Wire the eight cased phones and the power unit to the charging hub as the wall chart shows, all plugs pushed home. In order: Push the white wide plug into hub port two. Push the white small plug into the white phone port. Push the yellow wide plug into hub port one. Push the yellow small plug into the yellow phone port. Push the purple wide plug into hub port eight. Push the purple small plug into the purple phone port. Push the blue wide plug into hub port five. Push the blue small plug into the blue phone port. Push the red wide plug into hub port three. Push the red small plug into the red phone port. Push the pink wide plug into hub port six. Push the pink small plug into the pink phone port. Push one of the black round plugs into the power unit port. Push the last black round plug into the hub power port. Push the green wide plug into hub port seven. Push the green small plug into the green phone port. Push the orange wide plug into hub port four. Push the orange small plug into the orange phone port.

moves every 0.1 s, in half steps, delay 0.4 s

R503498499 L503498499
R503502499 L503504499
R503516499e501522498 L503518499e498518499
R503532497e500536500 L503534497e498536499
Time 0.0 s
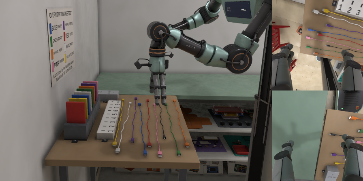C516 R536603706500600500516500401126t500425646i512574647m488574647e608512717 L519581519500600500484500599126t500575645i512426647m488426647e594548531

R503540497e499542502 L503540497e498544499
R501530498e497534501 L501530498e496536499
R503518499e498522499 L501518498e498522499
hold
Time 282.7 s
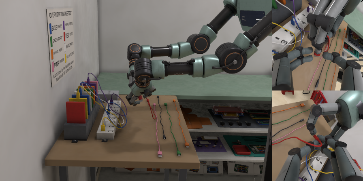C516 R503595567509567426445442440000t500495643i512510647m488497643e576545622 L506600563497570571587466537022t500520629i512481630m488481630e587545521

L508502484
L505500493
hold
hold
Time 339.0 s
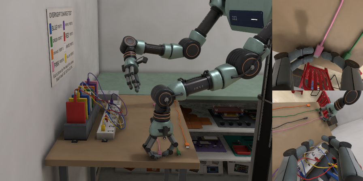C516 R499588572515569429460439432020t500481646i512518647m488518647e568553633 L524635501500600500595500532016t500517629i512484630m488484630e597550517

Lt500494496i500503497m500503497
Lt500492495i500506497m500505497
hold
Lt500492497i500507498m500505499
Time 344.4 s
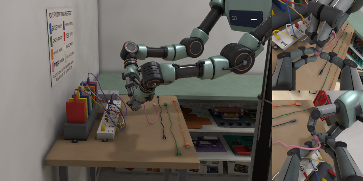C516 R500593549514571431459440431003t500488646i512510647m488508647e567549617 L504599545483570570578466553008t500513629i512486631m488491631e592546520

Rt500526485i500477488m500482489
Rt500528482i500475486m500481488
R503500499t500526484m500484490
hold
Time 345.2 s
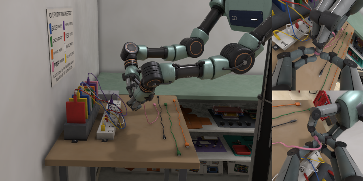C516 R500594549514571431459441431000t500493643i512509646m488496643e568549616 L504599545483570570578466553008t500513629i512486631m488491631e592546520

hold
Lt500492496
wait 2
Lt500496498i500507496m500501499
Lt500500499i500501500m500500499
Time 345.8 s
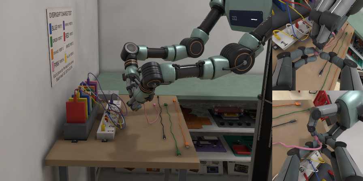C516 R501594548514571431459440431000t500493643i512509646m488496643e568549616 L504599545483570570578466553008t500513629i512486631m488491631e592546520

Lt500502500i500499500m500498500
Lt500503500i500497500m500497500
Lt500504500i500496500m500496500
Lt500505500i500494500m500491500
Lm500491499
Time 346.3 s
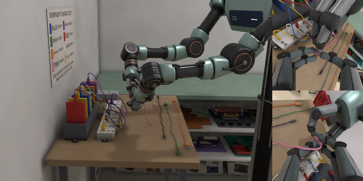C516 R501594548514571431459440431000t500493643i512509646m488496643e568549616 L504599545483570570578466553008t500513629i512486631m488491631e592546520

Li500498500m500491499
Li500501499m500497499
Lm500501500
hold
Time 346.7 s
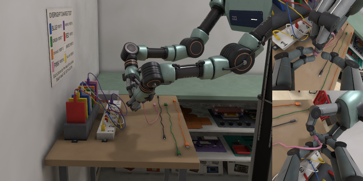C516 R501594548514571431459440431000t500493643i512509647m488496643e568549616 L504599546483570570578466553017t500518629i512482631m488486631e592546520

Li500501500
hold
hold
L506498496
L508502490
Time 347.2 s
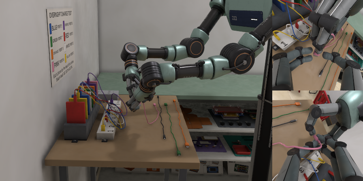C516 R501594548514571431459441431000t500493643i512509647m488496643e568549616 L504599546483570570578466553022t500520629i512481630m488481630e592546520

L514506482
L517508472
L518508470
L516508476
L512504485
hold
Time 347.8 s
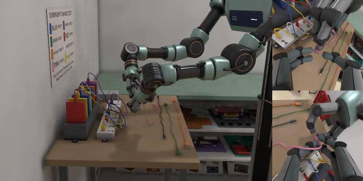C516 R501594548514571431459440431000t500493643i512509647m488496643e568549616 L506600543483570570578466553022t500520629i512481630m488481630e593546519

hold
hold
hold
hold
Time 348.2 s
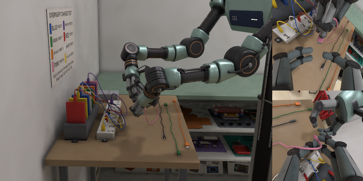C516 R501594548514571431459441431000t500493643i512509647m488496643e568549616 L508602538483570570578466553022t500520629i512481630m488481630e595548516

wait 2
R495500513504502501500 L510500497498504506500
R487502529507506503500 L516502491495510513500
R477502547510510506500 L523504485492516521500
R472504560514512508500 L529506481490518526500
R469506568516512508500 L533506481489520528500
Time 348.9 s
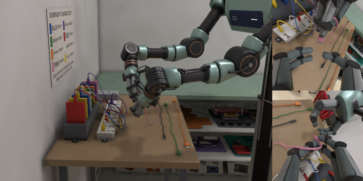C516 R501594548514571431459441431000t500493643i512509647m488496643e568549616 L508602538483570570578467552022t500520629i512481630m488481630e595548516

R471506564514512508500 L533506483487522527500
R468508567514514508500 L535504481487522527500
R466506564514514508500 L536502484488522525500
R466506564516514508500 L536502486488522525500
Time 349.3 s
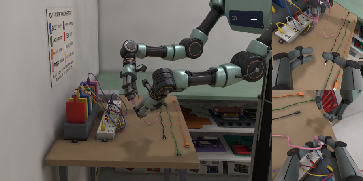C516 R494595560506578437456445429000t500493643i512509647m488496643e568551620 L513604534480571567588483544022t500520629i512481630m488481630e601552515

R469506563515514510500 L536500486486522525500
R469508563515512510500 L537498487486524525500
R468508565514512508500 L540496490486524525500
R469506563514514508500 L540496492487524523500
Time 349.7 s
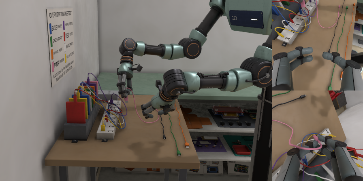C516 R487597574495584446452451428000t500493643i512509647m488496643e567552627 L520605530476573564595506529022t500520629i512481630m488481630e610557515

R466506564516514508500 L540496492485524522500
R466508564516514508500 L540494492485524522500
R469510559514512508500 L542492493487526523500
R470520544510508506500 L541490494487526523500
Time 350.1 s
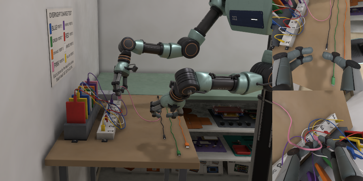C516 R479600588485589456448456427000t500493643i512509647m488496643e566552632 L528605527473575561596526511022t500520629i512481630m488481630e619561515

R470532527507506505500 L542488497485526522500
R474540511 L543488500486526520500
R480540503 L541490499486524518500
R489532500 L535490499489520517500
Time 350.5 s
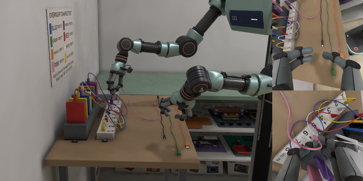C516 R472602602477592468443461428000t500493643i512509647m488496643e564551637 L536604525471576558590542489022t500520629i512481630m488481630e628564515

R498518499 L523492501493514512500
L513494501495508507500
R503498499
L502498501
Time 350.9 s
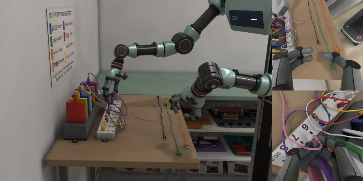C516 R466611604475592470442461428000t500493643i512509647m488496643e559547636 L545602525470578555579553468022t500520629i512481630m488481630e638565515

hold
hold
hold
hold
hold
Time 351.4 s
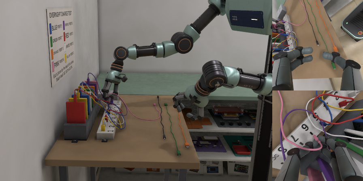C516 R466613604475592470443461428000t500493643i512509647m488496643e558546635 L547601525469578554575555463022t500520629i512481630m488481630e641565514

hold
R504500501
R504504500502500501500
R506506500504500500500
R507506498504500500500
R507506498504500500500
R508506501504500500500
R506506500
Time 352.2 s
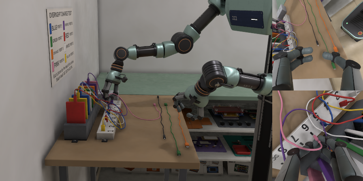C516 R466614604475592471443461428000t500493643i512509647m488496643e558546635 L547601525469578554575555463022t500520629i512481630m488481630e641565514

R504508500
R502508501
R502506501
R502506501
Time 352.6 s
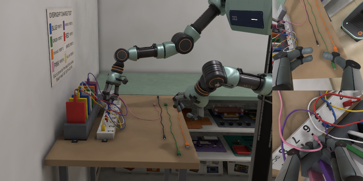C516 R467616604475593474442464427000t500493643i512509647m488496643e559546634 L547601525469578554575555463022t500520629i512481630m488481630e641565514

R504508500
R504508500
R506510502
R506512502
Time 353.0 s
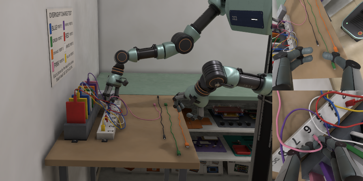C516 R467618604475593474442464426000t500493643i512509647m488496643e558546634 L547601525469578554575555463022t500520629i512481630m488481630e641565514

R505516504
R507520505
R509522505
R509522504
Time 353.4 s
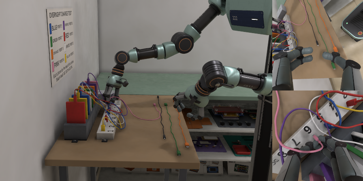C516 R467619604475593474443464427000t500494643i512509647m488496643e558546634 L547601525469578554575555463022t500520629i512481630m488481630e641565514

R509524504
R507522505
R509524505
R509526505
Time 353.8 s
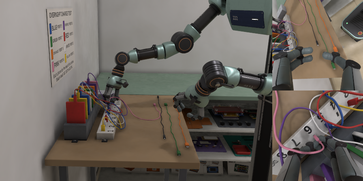C516 R467620604474593474443463427000t500495642i512510647m488497643e558545634 L547601525469578554575555463022t500520629i512481630m488481630e641565514

R507524505503500497500
hold
hold
R506510502501500498500
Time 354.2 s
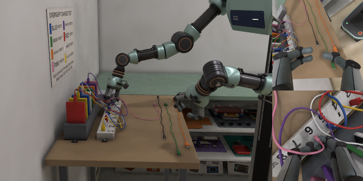C516 R467621604474593473443463427000t500496641i512510647m488497643e558545633 L548601525469578554575555463022t500520629i512481630m488481630e641565514

R504500500500500500500
R504500500
R504500500t500520487i500473486m500486491
Rt500513493i500480491m500494496
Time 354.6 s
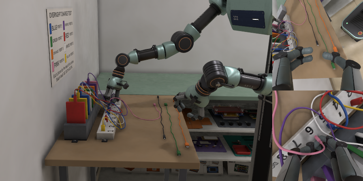C516 R468621604474593474443464426000t500497641i512511647m488497643e557545633 L548601525469578554575555463022t500520629i512481630m488481630e641565514

Rt500498501i500495497m500509502
Rt500486504i500506499m500520504
Rt500484504i500507499m500519503
Rt500484504i500507500
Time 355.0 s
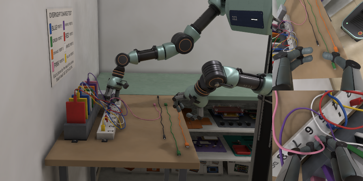C516 R468621604474593474443464426000t500496641i512511647m488496642e559546634 L547601525469578554575555463022t500520629i512481630m488481630e641565514

Rt500494501
Ri500501500m500503501
hold
R502498501
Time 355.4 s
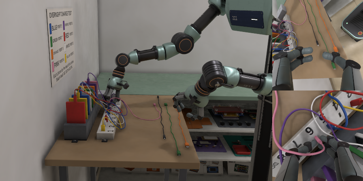C516 R468621604474593474443464426011t500486644i512515646m488512646e559546634 L547601525469578554575555463022t500520629i512481630m488481630e641565514

Rt500498501
hold
hold
hold
hold
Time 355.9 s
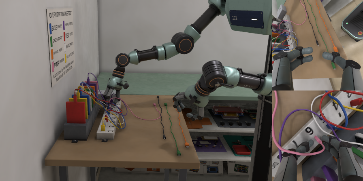C516 R468621604474593474443464426020t500481645i512518646m488518647e559546634 L547601525469578554575555463022t500520629i512481630m488481630e641565514

R507500505
R509500510501500498500
R513480511
R515456510500500500500t500498501
R523440507499502502500t500501500i500499500
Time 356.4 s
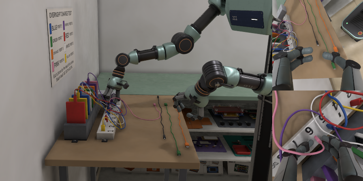C516 R468621604474593474443464426021t500481645i512518646m488519647e559546634 L547601525469578554575555463022t500520629i512481630m488481630e641565514

R535438499500504500500
R554444482499508497500
R568452469500514496500
R571464472500520494500
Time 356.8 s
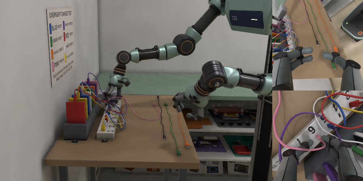C516 R470617606475593474443464426022t500480646i512519647m488519647e562549636 L547601525469578554575555463022t500520629i512481630m488481630e641565514

R569474482499524491500
R561488498500528489500
R554496510501534487500
R549502517501536487500
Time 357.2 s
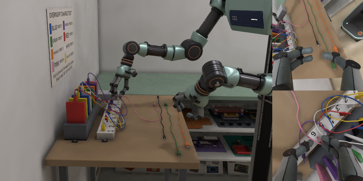C516 R480605603474594476438465430021t500481646i512518647m488519647e572556637 L547601525469578554575555463022t500520629i512481630m488481630e641565514

R549502517498534489500
R552502516499536487500
R549502517501536487500
R547502516501534487500
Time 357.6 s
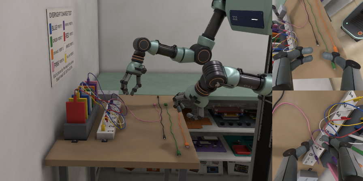C516 R493602602476595481422470446021t500481646i512518647m488519647e583561635 L547601525469578554575555463022t500520629i512481630m488481630e641565514

R549502517501534487500
R548502519501536487500
R547502518500536489500
R545502516500532489500
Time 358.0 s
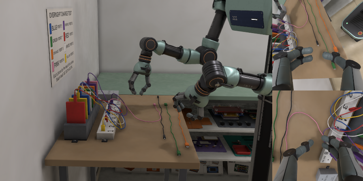C516 R504603605481597486408477469021t500481646i512518647m488519647e590563636 L547601525469578554575555463022t500520629i512481630m488481630e641565514

R544502515500530489500
R532500512499524491500
R522500509500516494500
R511500504
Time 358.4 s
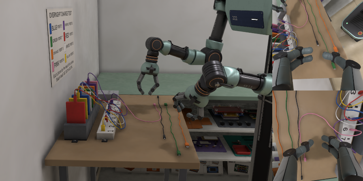C516 R514603609486599491401486495021t500481646i512518647m488519647e596565637 L547601525469578554575555463022t500520629i512481630m488481630e641565514

hold
hold
hold
B499500496
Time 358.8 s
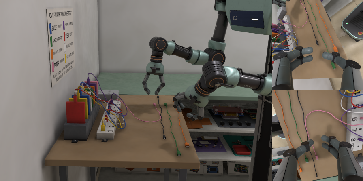C516 R521604611491599493401492513021t500481646i512518647m488519647e600565639 L547601525469578554575555463022t500520629i512481630m488481630e641565514

B494499484
B488498467
B482498452
B478498441
B475498435
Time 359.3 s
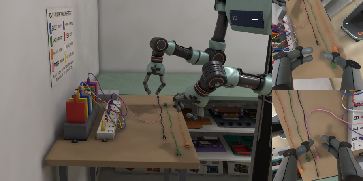C516 R522604612491599493401492514021t500481646i512518647m488519647e601565639 L547601525470578554575555463022t500520629i512481630m488481630e641565514

B475498433
B478498440
B482498450
B486499462
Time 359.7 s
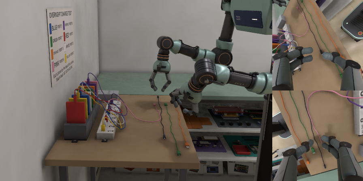C516 R533604631491599494404493526021t500481646i512518647m488519647e615565647 L546601541477578558569555453022t500520629i512481630m488481630e638565518

B492499478
hold
hold
hold
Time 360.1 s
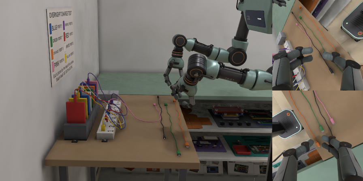C516 R552604654489599496410492543021t500481646i512518647m488519647e635565655 L549601563488578561559555441022t500520629i512481630m488481630e635565524

hold
hold
hold
Lt500502503i500498503m500498503
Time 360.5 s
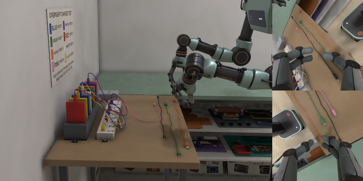C516 R557604658489599496412492547021t500481646i512518647m488519647e640565656 L550601568490578561557555439022t500520629i512481630m488481630e634565525

Lt500513511i500487511m500487511
Lt500532517i500467517m500467517
Lt500545513i500458513m500458513
Lt500537506i500463506m500463506
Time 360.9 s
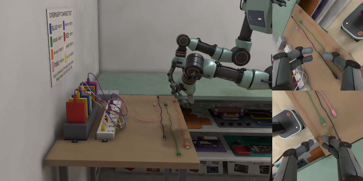C516 R556604658489599496412492547021t500481646i512518647m488519647e640565656 L550601568490578562557555439022t500520629i512481630m488481630e634565525

Lt500523500i500479500m500479500
Lt500512498i500487498m500487498
hold
hold
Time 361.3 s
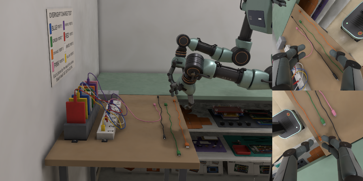C516 R556604658489599496412492547021t500481646i512518647m488519647e640565656 L550601567490578562557555439081t500550647i512451648m488451648e634565525

Rt500497501i500503501m500502501
Rt500484504i500516504m500516504
Rt500466505i500535504m500535504
Rt500453500i500547500m500543500
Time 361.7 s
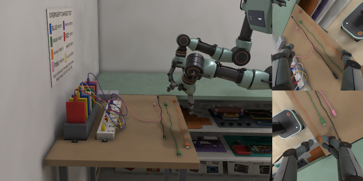C516 R556604658489599496412492547021t500481646i512518647m488519647e640565656 L550601568490578562557555439126t500574646i512427647m488427647e634565525

Rt500462497i500537497m500540496
Rt500477495i500524495m500525495
Rt500488496
hold
